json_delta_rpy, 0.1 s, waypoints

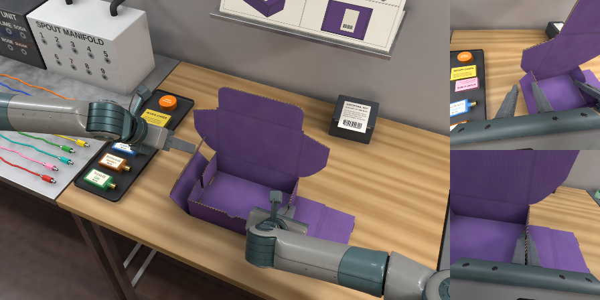R 669 -108 880, 79 3 -61, 4 -100 0, 3. L 663 183 994, 60 -28 -75, -14 -96 25, 38. Base. Camera 58 -248 1785, 60 31 -74, 44 -90 -2

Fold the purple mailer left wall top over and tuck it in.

{"right": {"position": {"x": 1.0, "y": 0.5, "z": -17.5}, "rotation": {"roll": -0.1, "pitch": 0.9, "yaw": -0.6}, "grip": 0.00}, "left": {"position": {"x": 10.8, "y": -30.7, "z": -14.1}, "rotation": {"roll": 2.8, "pitch": -3.4, "yaw": 7.3}, "grip": 0.57}, "base": {"forward": 0.0, "left": 0.2, "turn_left": 0.0}}
